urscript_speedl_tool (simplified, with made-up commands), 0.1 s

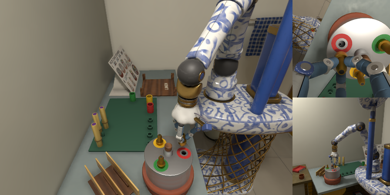R 111 449 431, -1 100 1, -100 -1 2, 13, tips 0 -13 146, 12 7 147, -14 7 146. Camera 692, -3 54 84, 100 5 0

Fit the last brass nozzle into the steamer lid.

speedl(in_tool([0.033, -0.011, 0.001, 0.00, 0.00, 0.00]), a=5)
rq_move(254)
set_thumb([0.000, 0.000, 0.000])
set_index([0.000, 0.000, 0.000])
set_middle([0.000, 0.000, 0.000])
